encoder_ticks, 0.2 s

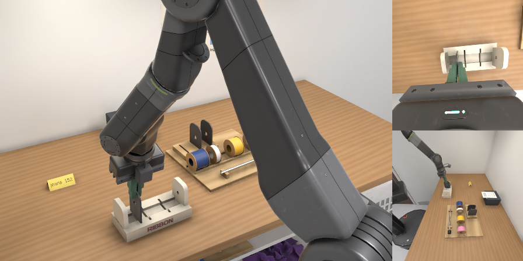R joints 11 44 97 -12 27 31, 548 -184 107, 21 -13 -97, -53 -85 0, 3. Torso joints 481. Camera 60 507 737, 38 -79 -49, -90 -44 1
2178,2548,3147,1915,2351,2395,3,481

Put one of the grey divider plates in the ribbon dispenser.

2186,2567,3110,1963,2396,2344,0,481
